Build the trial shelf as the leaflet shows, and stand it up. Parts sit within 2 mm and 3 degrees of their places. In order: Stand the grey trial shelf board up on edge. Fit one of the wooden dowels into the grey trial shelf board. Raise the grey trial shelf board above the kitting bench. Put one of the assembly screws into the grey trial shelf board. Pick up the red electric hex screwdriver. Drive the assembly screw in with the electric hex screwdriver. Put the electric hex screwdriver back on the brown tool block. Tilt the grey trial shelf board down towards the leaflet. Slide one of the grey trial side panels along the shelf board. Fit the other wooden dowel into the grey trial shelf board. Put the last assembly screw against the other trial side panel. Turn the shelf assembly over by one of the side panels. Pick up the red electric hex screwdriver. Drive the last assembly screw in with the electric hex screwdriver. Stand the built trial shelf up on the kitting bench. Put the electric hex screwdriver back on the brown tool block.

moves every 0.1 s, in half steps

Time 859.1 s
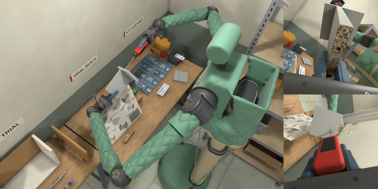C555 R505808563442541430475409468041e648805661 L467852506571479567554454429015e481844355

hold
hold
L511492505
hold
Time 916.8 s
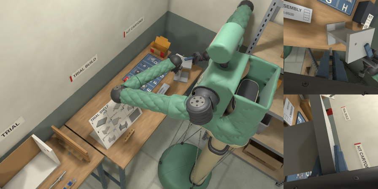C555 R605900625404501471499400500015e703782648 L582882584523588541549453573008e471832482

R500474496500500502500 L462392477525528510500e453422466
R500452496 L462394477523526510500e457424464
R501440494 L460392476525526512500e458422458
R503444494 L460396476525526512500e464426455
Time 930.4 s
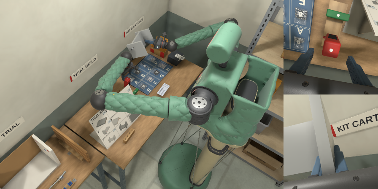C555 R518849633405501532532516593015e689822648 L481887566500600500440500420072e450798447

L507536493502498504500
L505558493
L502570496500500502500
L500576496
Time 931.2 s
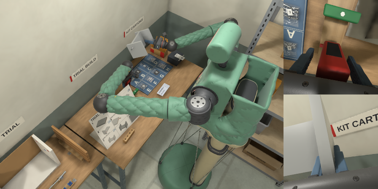C555 R518849633405501532532516593015e689822648 L482909566499600501440500420072e453810450

L502496496500500500460
L502496496500500500460
L502496498502500500460
L500496498502500500460
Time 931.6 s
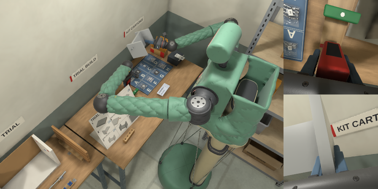C555 R518849633405501532532516593015e689822648 L482909566499600501440500420041e452810449

L500498496500500500460
L502498496500500500490
L502498498500500500490
L502498498500500500490
hold
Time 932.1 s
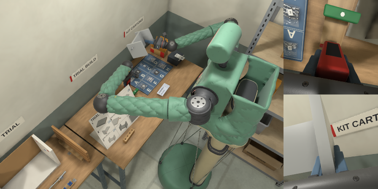C555 R518849633405501532532516593015e689822648 L482909566499600501440500420042e452810449

hold
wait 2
R498496498501502516500 L502470496
R496498498507506530500 L502442496
R496502496509508535500e481596468 L500426498
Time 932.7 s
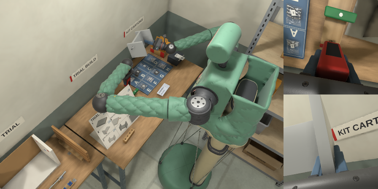C555 R517850633407487534532517593015e689829645 L482902565499600501440500420042e452807448

R496500496509506535500 L502424498
R496502496509506535500 L500424498
R498502498509506535500 L502434496
R498502498509506535500 L500456498
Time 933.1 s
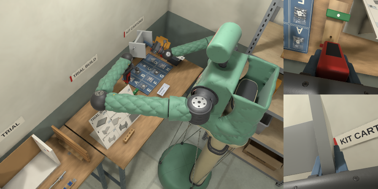C555 R516851633415461535531517594015e685846638 L482887566499600501440500420042e450799447

R498500496507506532500 L502478498502500500500
R498500496504504520500 L501468494514496495500
L499444488527494489500
L498432478535492487500e490502417
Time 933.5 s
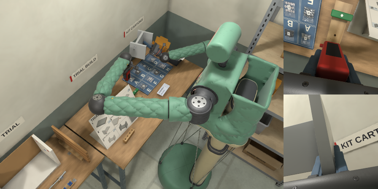C555 R515852633421450535531517594015e682855634 L482880565504599514443514419042e449798439

L500432474535492487500e492502410
L497432472535492487500
L497436470535492485500
L495438468535492485500
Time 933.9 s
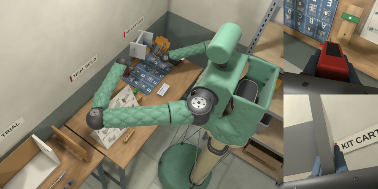C555 R516852633421450535531517594015e682855634 L481866559512591540451540423042e448799417

L493440468533494485500
L495438466533494483500
L497436464533494483500
L497436462533494483500
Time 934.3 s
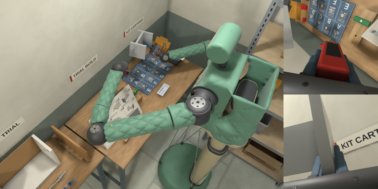C555 R516852633421451535531517594015e682855634 L480853552520577561460563433042e451803396

L494436460535494483500
L494438460535494483500e525516423
L495438462533496483500
L497436462532496481500
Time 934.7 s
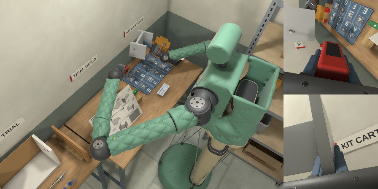C555 R516852633421450535531517594015e682855634 L478840544526557578472582450042e456806377

L497434462532496481500
L497432462534496481500
L499432466534498481500
L505436484532498481500
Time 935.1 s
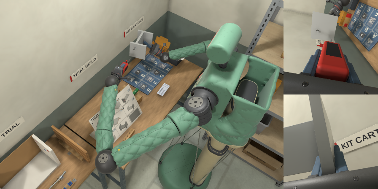C555 R516852633421450535531517594015e682855634 L477826537530532590486595471042e464812362

L511444505530498481500
L517470533521500486500e497548534
L520494548509500493500e484532550
L515500537e486518541
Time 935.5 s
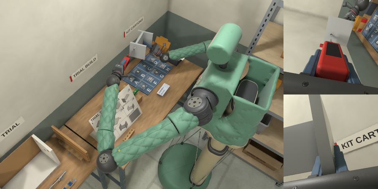C555 R515852633421451535531517594015e682855634 L481821545532518593494598483042e464820366

L507500509502500500500e496510518
Le499508508
hold
R501492494
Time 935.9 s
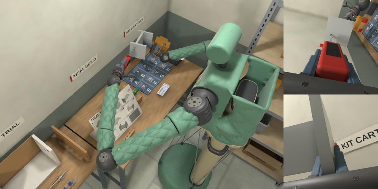C555 R516852633421450535531517594015e682855634 L481822545532517593494599484042e464820367

hold
hold
R500494498
hold
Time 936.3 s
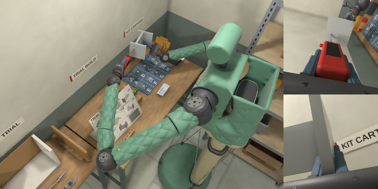C555 R515852633421451535531517594015e682855634 L481822545532517593494598484042e463820368

hold
L504494496
hold
hold
hold
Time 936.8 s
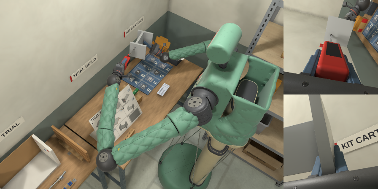C555 R516852633421450535531517594015e682855634 L481822545532517593494598484042e463820367

L504498502
L508500503502498500500
L511500505
L510500503
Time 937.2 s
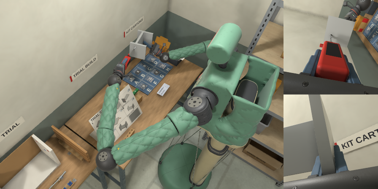C555 R515852633421451535531517594015e682855634 L482822546531517594494599484042e463820368

L506498501
hold
L502496496
hold
hold
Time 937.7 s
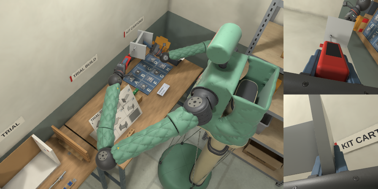C555 R515852633421450535531517594015e682855634 L483823547531517593494599484042e463820369

hold
L504496500
L504496502
L504496502
L504496502
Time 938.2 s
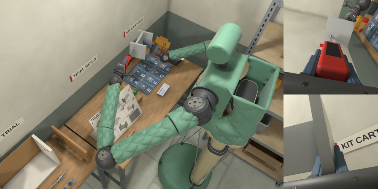C555 R515852633421450535531517594015e682855634 L483823548531517593494599484042e462819370

L504496502
L504498500
L504498500
hold
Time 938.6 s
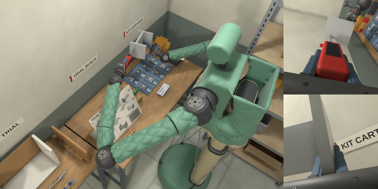C555 R516852633421451536531517593015e682855634 L483823548531517594494599484042e462820370

L504496502
R499492494500498502500 L504498504
R499492492502498502500 L506498503
R499492490504496502500 L506498503
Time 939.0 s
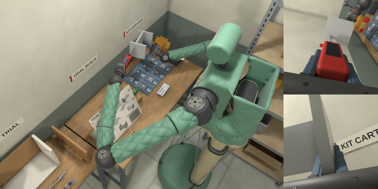C555 R516852633421450536532518593015e682855634 L483823549531516594494599484042e462819371

R499492488 L507498505
R497492488504496500500
R499492488504496500500 L506498503
R499492488 L506498503
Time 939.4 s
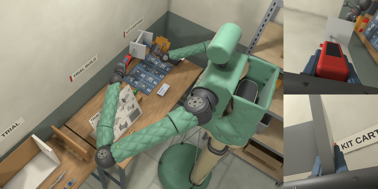C555 R515852633421450535531517594015e682855634 L483823549531517594495599484042e462819371

L507496505
hold
hold
L507498505
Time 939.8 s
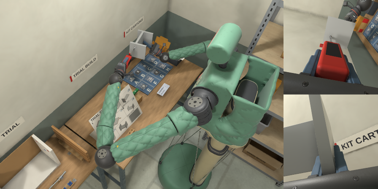C555 R515852633421450535531516594015e682855634 L483823549531517593495599484042e462819371

hold
hold
hold
hold
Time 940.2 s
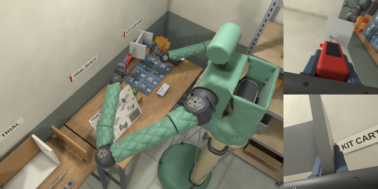C555 R515851633421450535531516594015e682855634 L484823549531517593495599484042e461819372

R499494490
hold
L505496506
R499494490504494500500 L505496508
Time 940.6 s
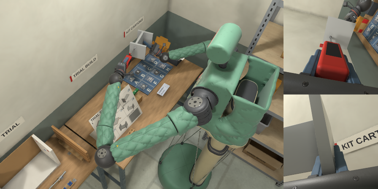C555 R515852633421450535531516594015e682856634 L484823550532517593495599483042e461819372

hold
L507494505
L507494505
hold
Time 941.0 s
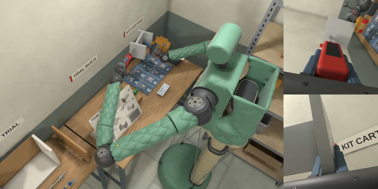C555 R515852633421449535531516594015e682856634 L484823550532517593496598483042e461819372

L505496506
hold
L505494506
L505494506
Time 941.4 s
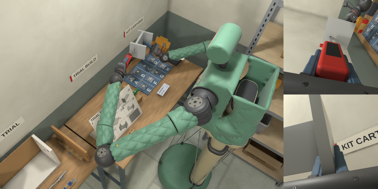C555 R515852633421449535531516594015e682856634 L484824551532517593496598483042e461819373

hold
L507496505
hold
L505494506
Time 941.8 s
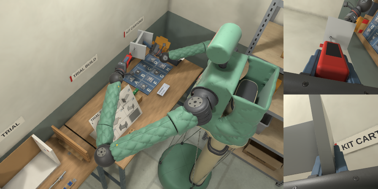C555 R515852633421449535531516594015e682856634 L484824551532517593496598483042e461819373

L505494506
L505496506
hold
L505496506
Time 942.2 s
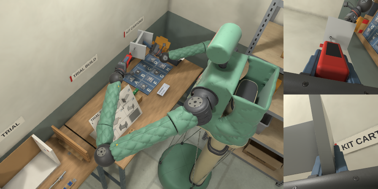C555 R515852633421449535531516594015e682856634 L484824551532517593496598483042e461819374

hold
hold
L507494505
hold
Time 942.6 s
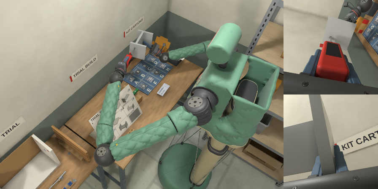C555 R515852633422449535531516594015e681856634 L484824552532517593496598483042e460819374

L505496506
hold
L505496506
hold
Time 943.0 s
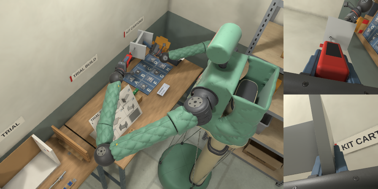C555 R515852633422449535531516594015e681856634 L484824552532517593496598483042e460819374

hold
L507496505
hold
L505496506
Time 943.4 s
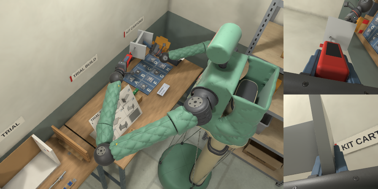C555 R515851633422448535531516594015e681856634 L485824552532517593496598483042e460819375

L505496506
L505496506
hold
L505496506
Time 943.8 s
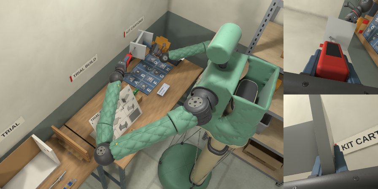C555 R515852633422448535531516594015e681856634 L484824553532517593496598483042e460819375

L507496505
L507496505
hold
L505496506
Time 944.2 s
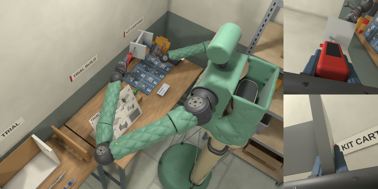C555 R515852633422448535531516594015e681856634 L485824553532517593496598483042e460819375

L505496508
hold
hold
L507496505
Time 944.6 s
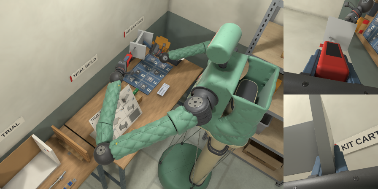C555 R515852633422448535532516594015e681856634 L485824553532517593497598483042e460819376

hold
L507496507
hold
hold
